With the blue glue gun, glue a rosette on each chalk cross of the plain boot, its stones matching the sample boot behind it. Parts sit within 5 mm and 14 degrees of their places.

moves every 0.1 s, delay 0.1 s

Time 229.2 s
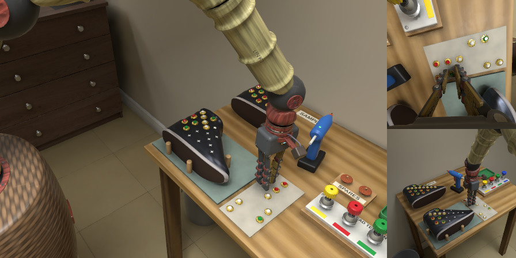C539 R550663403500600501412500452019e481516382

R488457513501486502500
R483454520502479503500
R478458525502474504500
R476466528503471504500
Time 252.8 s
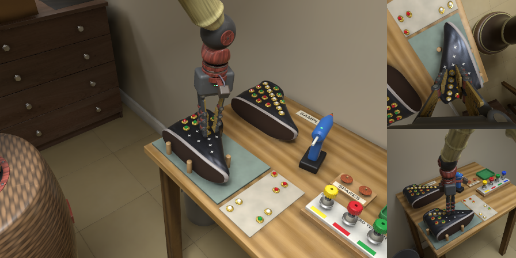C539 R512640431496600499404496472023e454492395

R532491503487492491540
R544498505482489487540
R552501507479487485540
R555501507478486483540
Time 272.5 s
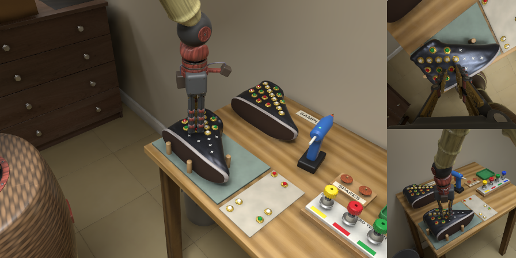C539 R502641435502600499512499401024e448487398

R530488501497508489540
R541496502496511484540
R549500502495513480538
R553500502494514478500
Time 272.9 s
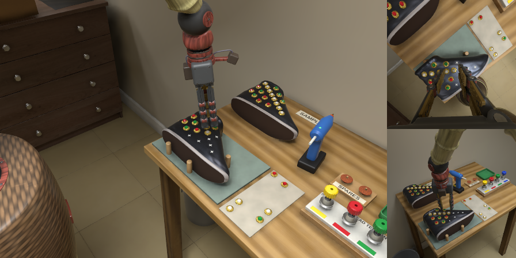C539 R516637435520598492497493400047e449490401

R555500503494515476500
R557499503494516475500
R557499502494516475500
R557499502493516475500
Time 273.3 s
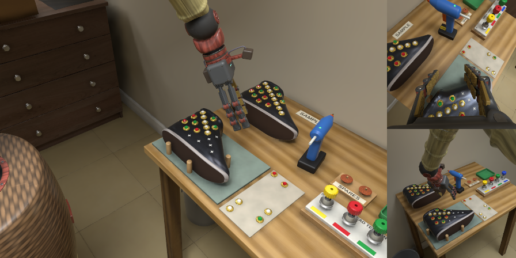C539 R541638437547585475471488405072e454503410

R557501501493515474500
R556504498494515474500
R550509494494514477500
R542513490495511480500
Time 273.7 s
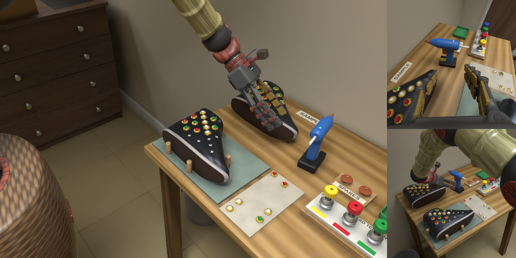C539 R565639437565561454447494416072e464527420

R528514489496507485500
R516511490498504491500
R506505493499502495500
hold
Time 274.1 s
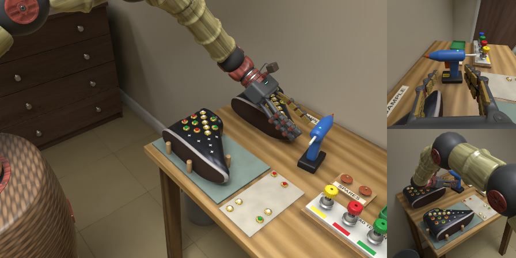C539 R577645433569546444438499422072e469541422

hold
hold
hold
hold
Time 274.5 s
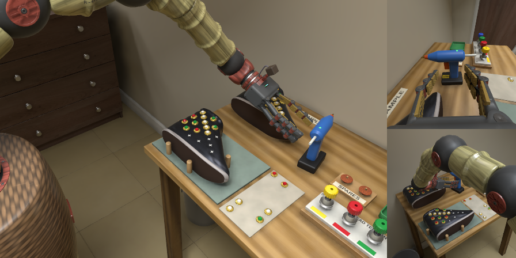C539 R577645433570545444438500422072e469542422

R506502493
R512506486
R516510482
R518511483501499500471
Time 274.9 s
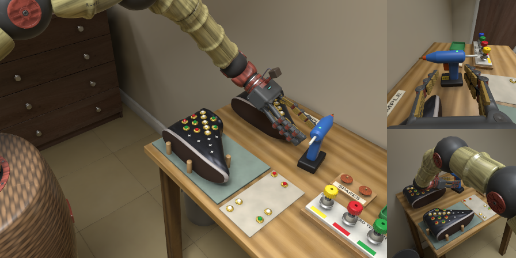C539 R580648429569545444437500422072e472545420

R516509485
R512507488500499500500
R506502493
hold
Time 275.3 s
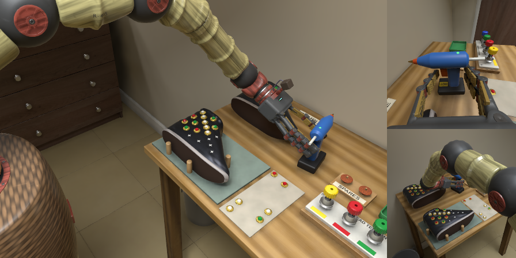C539 R587652424570546445438500421064e475549417

R499498499
hold
hold
hold
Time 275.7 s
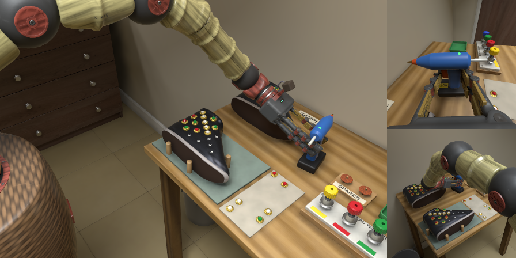C539 R587652424570545445438500421047e475549417

R498490498500500501500
R496480498498500502500
R493463498496499502500
R487452498494498504500
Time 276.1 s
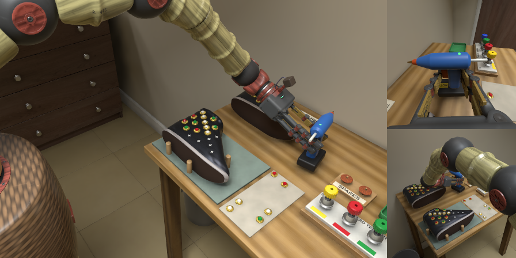C539 R585645424569545444439495421047e473542416

R475451496489497508500
R462458494485497511500
R450471493482497513500
R442481493480496514500
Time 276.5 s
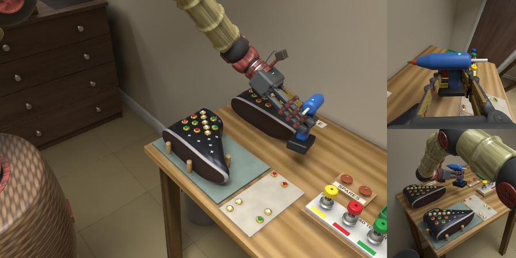C539 R570628422566544439446471421046e465524416

R438487492478495515500
R437488492478496515500
R437489492479496515500
R437490491479496515500
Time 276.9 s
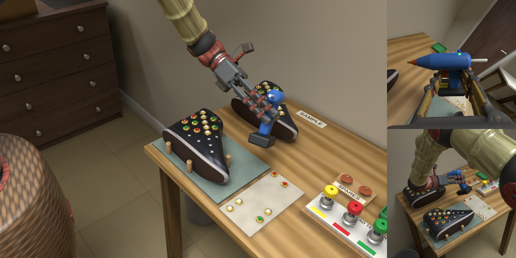C539 R543623420562538431463437432046e453514420

R437490491479496515500
R437492492479496515500
R437497492479496515500
R438502492480496514500
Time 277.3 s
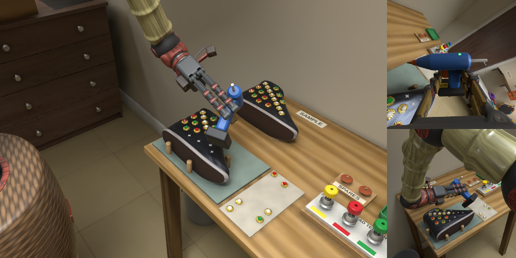C539 R515621417560530426485413453046e442510426

R444506492483497512500
R453508493486498510500
R467507495490499507500
R479505496494500505500
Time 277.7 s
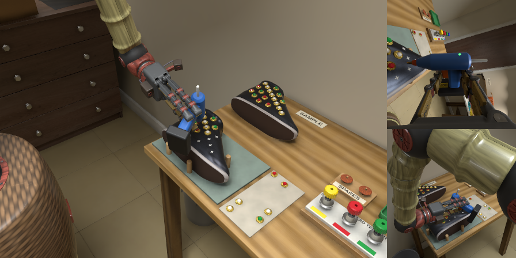C539 R495624415559523423500404472046e433512432

R489504497
R496503498499500501500
hold
hold
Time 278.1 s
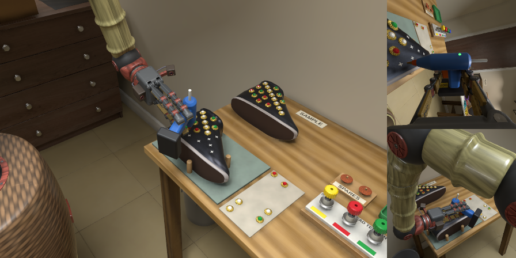C539 R493626415559523422502404474046e432513434

hold
R499502496
R499506494500500500490
R500504495500500500490
R500499498500500500490
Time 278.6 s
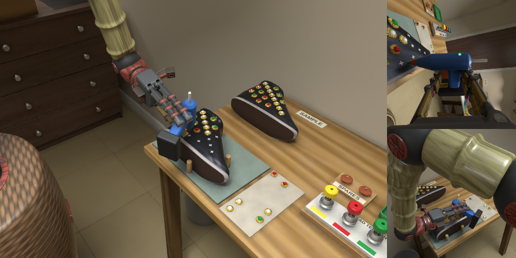C539 R493628414559523422502404474046e433515434

hold
hold
R499498498499500500490
R500498498499500500490
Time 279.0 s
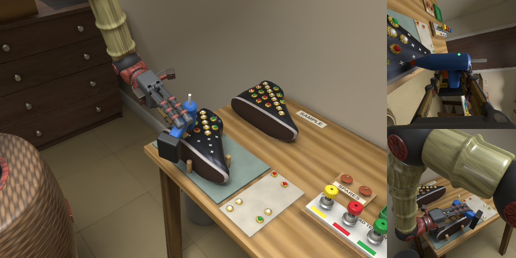C539 R493628414559523422502404474041e433515434

R500498499500500500490
R500498499500500500490
R499498499500500500490
hold
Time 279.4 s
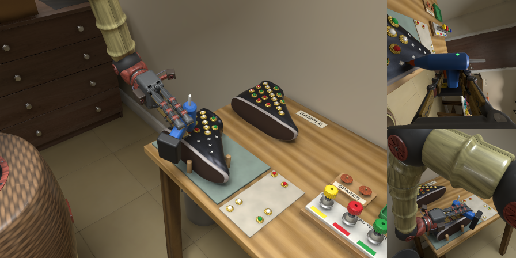C539 R493628414559522422502403474038e433515434

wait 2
R500497498500500500510
R500496498500500500505
R500494499
R499492499
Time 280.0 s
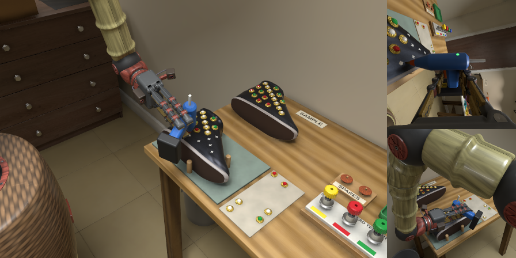C539 R493628413559523422502404474046e433514434

R499488499
R502486499500500499500
R515486501504501497500
R531489502508502494500
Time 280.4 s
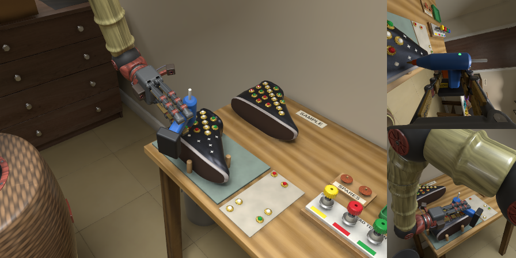C539 R494623414559523422501404473046e433510431

R548491504513504490500
R559493506516505488500
R565496508519505486500
R566501508521504484500
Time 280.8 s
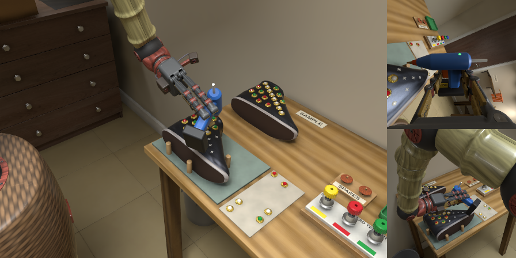C539 R516621416558530424484413454046e444510425

R566504508521504483500
R566506508522505483500
R566508509522505483500
R567508509522504483500
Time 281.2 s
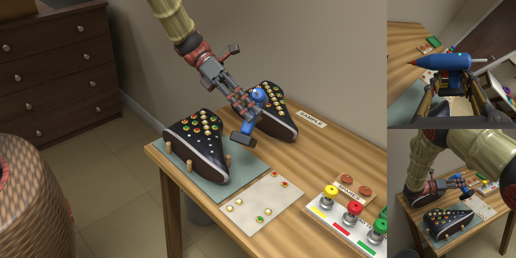C539 R545624420560538430460438432046e457518420

R566508509523504483500
R565510508523504483500
R558519507521504485500
R548530506518503486500
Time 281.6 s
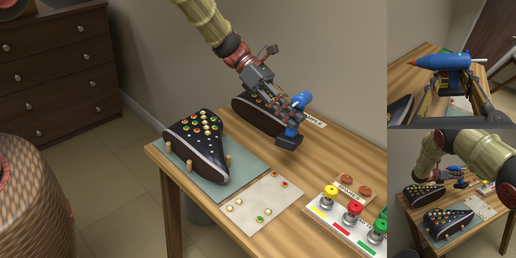C539 R574629423565544438442475422046e468531417

R532541504513502489500
R516545503510501492500
R506537501506500495500
R501523500503500498520
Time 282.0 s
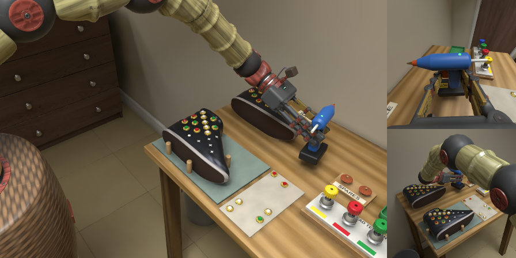C539 R587648425569545443437498422046e474548417

R499510499
R499502499
hold
hold
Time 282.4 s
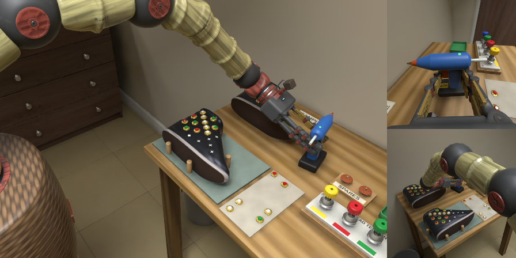C539 R588652425569545444437500422049e475551417

hold
hold
hold
hold
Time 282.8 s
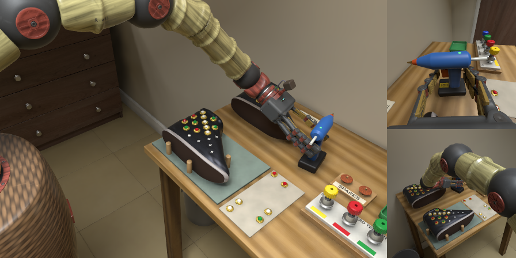C539 R587652425569546444437499422066e475551417

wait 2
R493494503
R486490509
R478484516
R473482517501500500460
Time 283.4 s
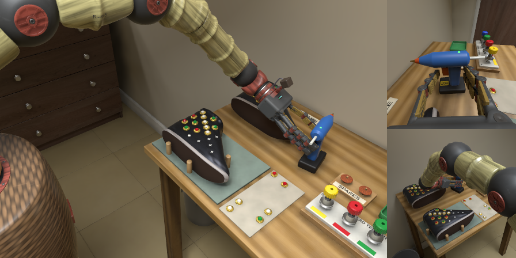C539 R584650428569546444437500422066e472546419

R475485513504501503460
R479491503506502507460
R485498492510503511500
R488505483514503515500
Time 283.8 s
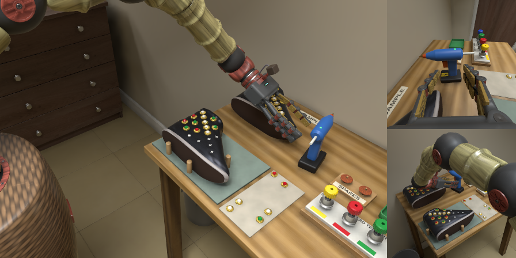C539 R573645433566553446436501423065e468535419

R488507478517504519462
R486507475519505521500
R485507476521505521500
R485508476521505521500
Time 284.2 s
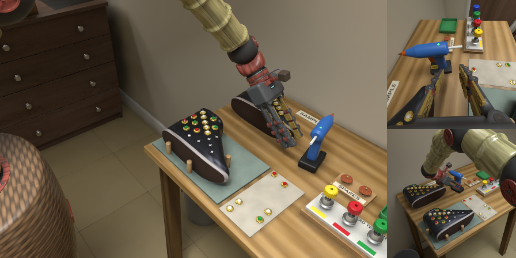C539 R567649424544580460431502428034e471521406

R486510476520505521500
R487513476520504521500
R488517479518504519500
R490519482516503516500
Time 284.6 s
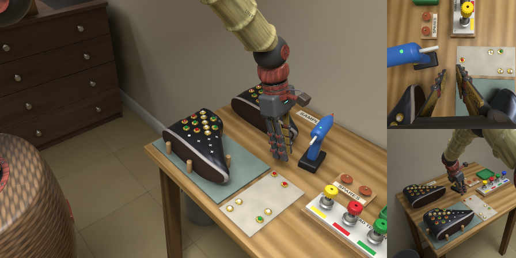C539 R561654414516598485426501433025e478518391

R492518488512502512500
R496514493508502507500
R497509497
R498504498501500501500
